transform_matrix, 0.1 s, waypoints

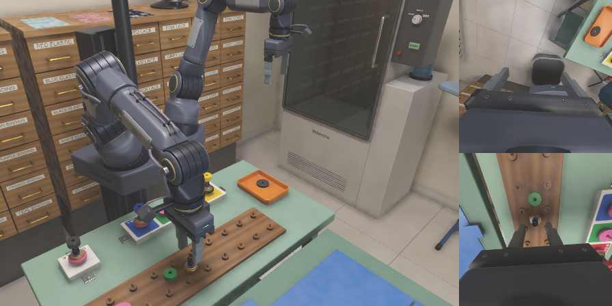R 565 -415 61, -1 0 -100, -97 26 1, 42. L 443 213 260, 0 0 -100, 0 -100 0, 110. Base. Camera 928 -832 624, -46 73 -50, 84 54 1
right matrix: -0.260 -0.966 -0.007 0.565 -0.966 0.260 0.004 -0.415 -0.002 0.008 -1.000 0.061; gripper: 0.042
left matrix: 1.000 0.000 -0.002 0.443 0.000 -1.000 0.002 0.213 -0.002 -0.002 -1.000 0.260; gripper: 0.110
base: 0.000 0.000 0.000

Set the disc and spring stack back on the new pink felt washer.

right matrix: -0.260 -0.965 0.005 0.565 -0.965 0.260 -0.003 -0.414 0.002 -0.005 -1.000 0.056
left matrix: 1.000 0.000 -0.001 0.443 0.000 -1.000 0.001 0.213 -0.001 -0.001 -1.000 0.259
base: 0.001 0.000 0.000
